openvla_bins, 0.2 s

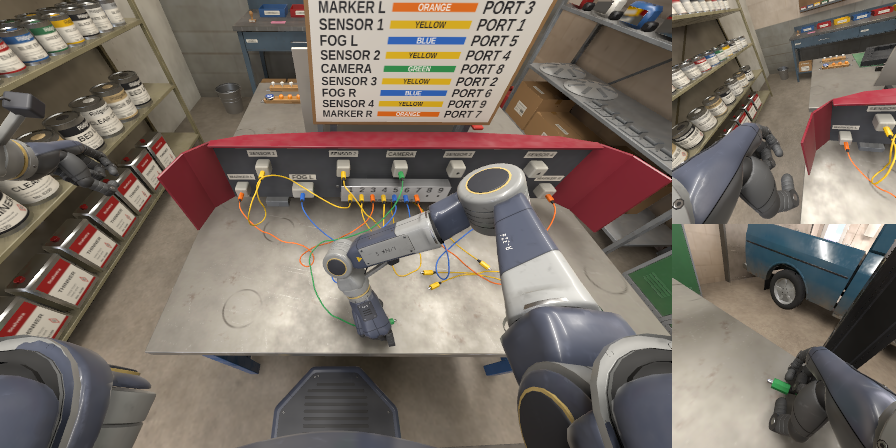R 128 258 607, 36 49 79, 25 77 -59, 15, tips 18 26 106, 18 68 107, 7 43 74, -10 40 66, -21 39 59. L -446 -86 483, 32 42 85, 50 68 -53, 15, tips 18 -26 106, 17 -69 107, 6 -44 74, -10 -41 66, -22 -40 59. Base. Head 0 52. Camera 1433, 0 -61 -79

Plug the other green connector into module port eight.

128 128 128 128 128 128 24 129 132 128 128 124 129 128 128 128 128 128 128 128 128 128 128 128 128 128 128 128 40 128 128 128 128 128 128 128 128 128 128 128 128 128 128 128 128 128 128 128 128
